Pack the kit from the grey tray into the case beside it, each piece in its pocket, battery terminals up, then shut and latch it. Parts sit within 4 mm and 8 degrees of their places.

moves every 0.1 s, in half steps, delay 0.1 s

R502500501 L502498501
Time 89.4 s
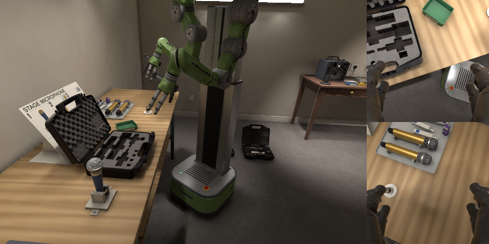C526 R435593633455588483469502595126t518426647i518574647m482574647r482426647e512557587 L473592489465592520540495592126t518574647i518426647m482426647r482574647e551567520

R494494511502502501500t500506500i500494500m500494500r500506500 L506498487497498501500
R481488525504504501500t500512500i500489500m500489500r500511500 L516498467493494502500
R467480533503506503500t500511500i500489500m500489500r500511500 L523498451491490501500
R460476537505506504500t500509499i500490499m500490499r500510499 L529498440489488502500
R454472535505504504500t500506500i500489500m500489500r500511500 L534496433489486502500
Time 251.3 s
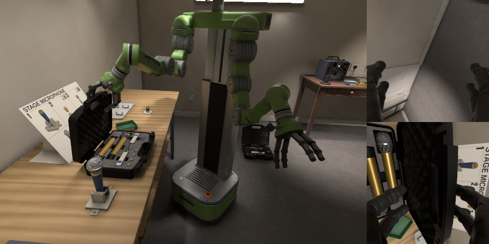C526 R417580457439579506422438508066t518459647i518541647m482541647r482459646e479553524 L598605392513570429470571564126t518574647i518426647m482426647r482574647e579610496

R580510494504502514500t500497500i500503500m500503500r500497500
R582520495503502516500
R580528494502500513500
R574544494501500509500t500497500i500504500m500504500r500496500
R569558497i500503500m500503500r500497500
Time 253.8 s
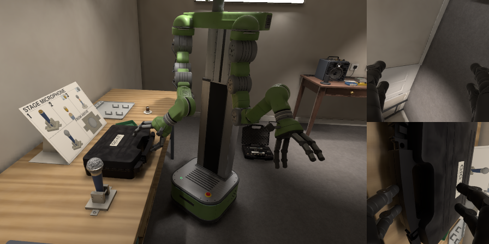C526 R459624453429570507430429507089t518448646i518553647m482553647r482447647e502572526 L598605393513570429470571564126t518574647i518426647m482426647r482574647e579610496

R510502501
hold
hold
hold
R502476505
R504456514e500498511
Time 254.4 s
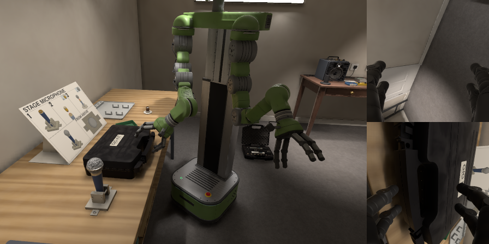C526 R461624453429570507430429507090t518447646i518553647m482553647r482447647e502572526 L598605393513570429470571564126t518574647i518426647m482426647r482574647e579610496

R503456546e500520542
R500470585
R495484611
R494494621
R492500624
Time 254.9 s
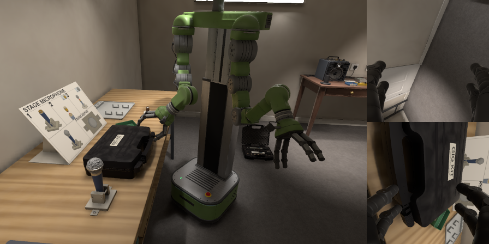C526 R461616471430571506429429507090t518447646i518553647m482553647r482447647e502581547 L598605393513570429470571564126t518574647i518426647m482426647r482574647e579609496

R493502623
R493504616
R493510606
R489528574
R486544540
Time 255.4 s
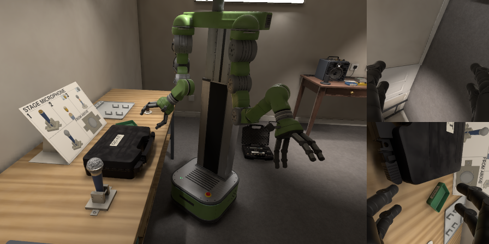C526 R459617500430571506430429507090t518447646i518553647m482553647r482447647e500586574 L598604393513570429470571564126t518574647i518426647m482426647r482574647e579609496

R488540504
R491526482
R496512475
R498504480
R499498485
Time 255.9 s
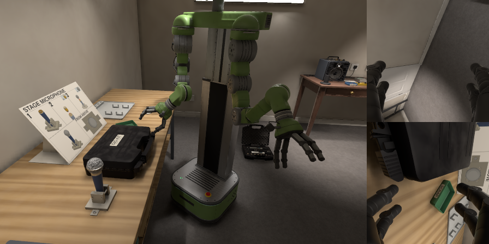C526 R457625498429570508430429507090t518447646i518553647m482553647r482447647e500588570 L598605392513570429470570564126t518574647i518426647m482426647r482574647e579609496

R499498485
R500498483
R499500485
R499498491t501501500
hold
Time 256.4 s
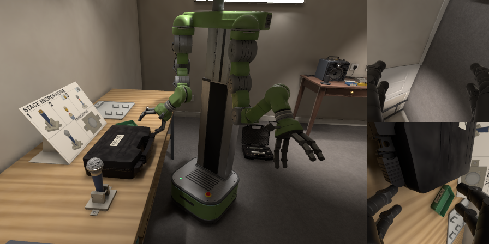C526 R457625494429570508430429507091t518446646i518553647m482553647r482447647e500587566 L598605392513570429470571564126t518574647i518426647m482426647r482574647e579609496

R499498502t501502500
hold
R499496502
R499484504
R497466508t500503501
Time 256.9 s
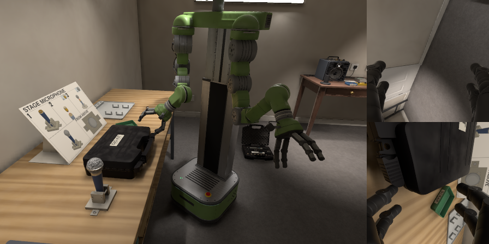C526 R457624494430571507430429507091t519446646i518553647m482553647r482447647e500587566 L598605393513570429470571564126t518574647i518426647m482426647r482574647e579609496

R487444512
R472430513
R451426512t500499500
R435428509
R433436508
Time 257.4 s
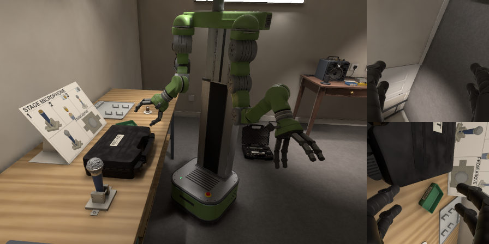C526 R449608496430571507430429507089t519448647i518553647m482553647r482447647e498583566 L598605393513570429470571564126t518574647i518426647m482426647r482574647e579609496

R442446507
R458458506e486498485
R473472505e491508484 Le501504496
R486486504e494508492
Re497500497
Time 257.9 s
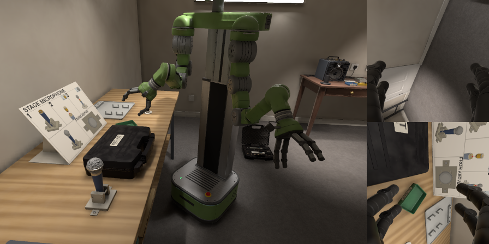C526 R437597497430571507430429507089t519447647i518553647m482553647r482447647e495582563 L598604393513570429470571564126t518574647i518426647m482426647r482574647e579610495

hold
R501498503
hold
B506505500
B517513499
B529522499
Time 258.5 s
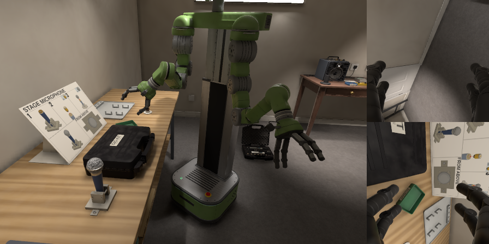C526 R437596496429571507430429508089t519447647i518553647m482553647r482447647e495582559 L598604392513569429470571564126t518574647i518426647m482426647r482574647e579610492

B538530499
B544535499
B547536499
B545535499
B540531499
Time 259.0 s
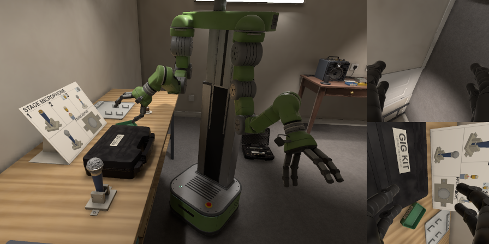C526 R435597467429570508430429507089t519447647i518553647m482553647r482447647e493582530 L596605362512570430470570565126t518574647i518426647m482426647r482574647e577610463

B531525499
B520516500
B508507500
hold
hold
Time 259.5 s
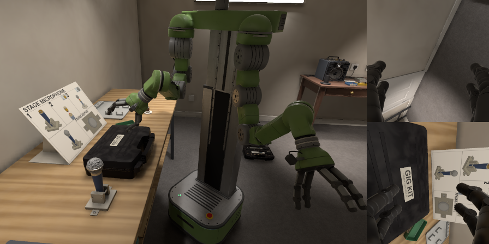C526 R434597453429570508430429508089t519447647i518553647m482553647r482447647e493582519 L595605347512570430470570565126t518574647i518426647m482426647r482574647e576610451

hold
hold
hold
hold
hold
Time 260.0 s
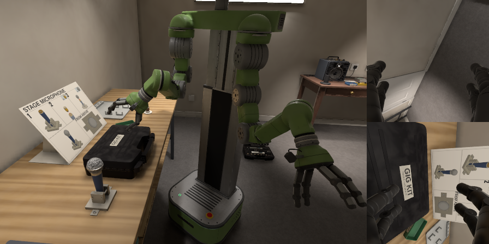C526 R434597453430570508430429508089t519447647i518553647m482553647r482447647e493582519 L595605348512570429470570564126t518574647i518426647m482426647r482574647e576610451

hold
hold
R513504486
R529512464
R547522442
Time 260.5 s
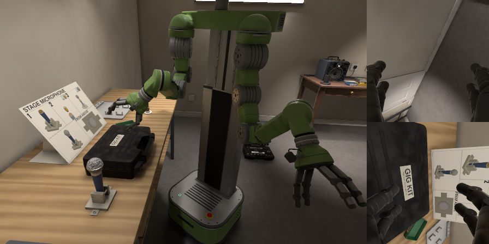C526 R436598451430570508430429508089t519447647i518553647m482553647r482447647e493581516 L595604348512570429470571564126t518574647i518426647m482426647r482574647e576610451

R556528424
R557534409
R549538401
R536540394
R523542391
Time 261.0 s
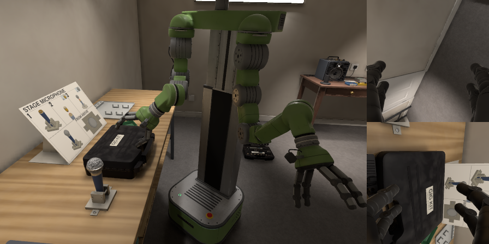C526 R449606428429570509430429508089t519447647i518553647m482553647r482447647e496576496 L595605348512570429470571564126t518574647i518426647m482426647r482574647e576610451

R505542394
R488542405496496499500
R479548438
R479554474
R487544506
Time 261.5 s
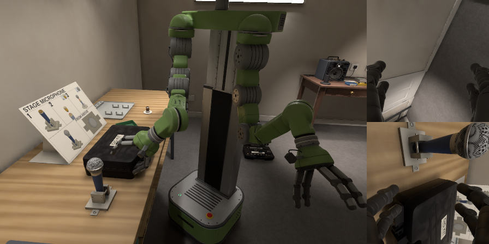C526 R449619405429570509430429507089t519447647i518553647m482553647r482447647e495569477 L595605348512570429470570564126t518574647i518426647m482426647r482574647e576610451

R493528525
R498514529
R502504526
R503498522
R503500522
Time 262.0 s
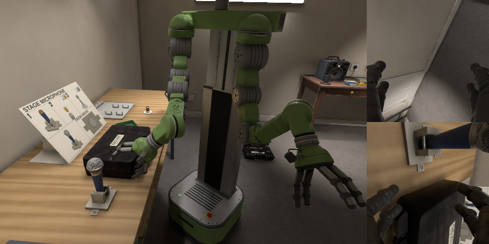C526 R448624410430571507430429508089t519447647i518553647m482553647r482447647e495575483 L595604348512570429470571564126t518574647i518426647m482426647r482574647e576610451

R503500522
R501498522
R501498515
hold
hold
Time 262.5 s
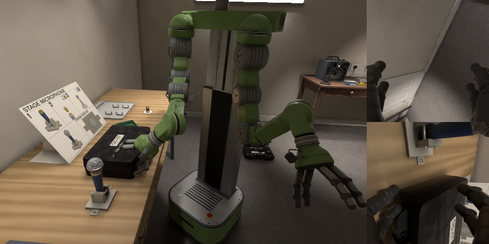C526 R449624413430571507430429508089t519447647i518553647m482553647r482446646e496577487 L595605348512570429470571564126t518574647i518426647m482426647r482574647e576610451

hold
R499484502
R499464502r500502501
R503444510
R510432520
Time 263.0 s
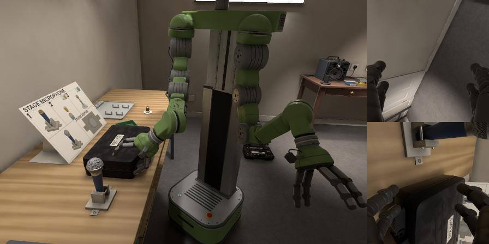C526 R449620413430571507430429508090t519447647i518553647m482553647r482447647e496575487 L595605348512570429470571564126t518574647i518426647m482426647r482574647e576610451

R517428542r500500499
R522428560
R522436565
R518444557r500499500
R513458543
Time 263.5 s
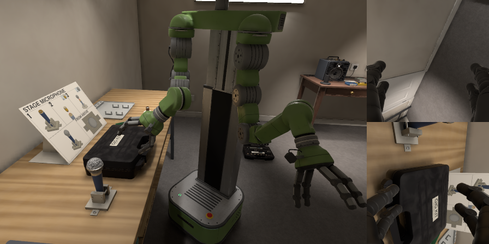C526 R454602426429571506430429507090t519447647i518553647m482553647r482447646e498574499 L595604348512570429470571564126t518574647i518426647m482426647r482574647e576610451

R509472529
R506486515
hold
hold
hold
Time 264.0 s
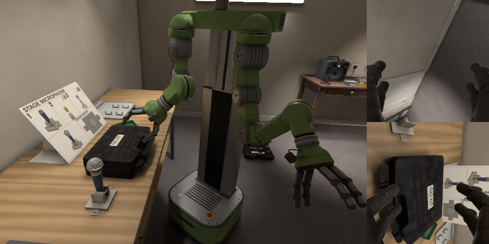C526 R455597431429571507430429507090t519447647i518553647m482553647r482447646e498573501 L595605348512570429470571564126t518574647i518426647m482426647r482574647e576610451

hold
hold
hold
hold
hold
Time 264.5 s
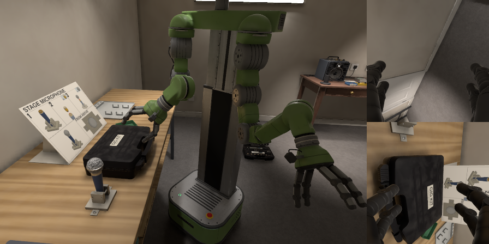C526 R455597431429571507430429507090t519447647i518553647m482553647r482447646e498573501 L595605348512570429470571564126t518574647i518426647m482426647r482574647e576610451

hold
hold
hold
hold
hold
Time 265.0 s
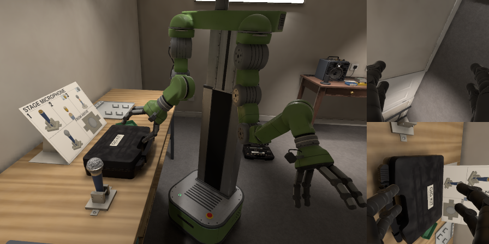C526 R455597431429571507430429507090t519447647i518553647m482553647r482447646e498573501 L595605348512570429470571564126t518574647i518426647m482426647r482574647e576610451

done
